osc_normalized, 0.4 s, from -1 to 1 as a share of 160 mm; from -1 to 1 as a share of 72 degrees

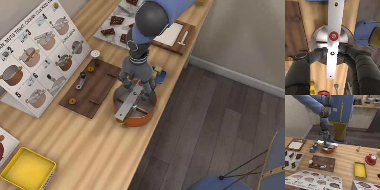R 701 -5 128, -3 3 -100, -100 -4 2, 27, tips 0 -25 175, 15 25 177, -15 25 177. Camera 467 454 901, 22 -50 -84, -86 -50 7

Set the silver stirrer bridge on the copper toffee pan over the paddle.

[-0.002, -0.024, -0.020, 0.000, 0.000, 0.000, 0.83, 0.000, 0.000, 0.000, 0.000, 0.000, 0.000, 0.000, 0.000, 0.000]
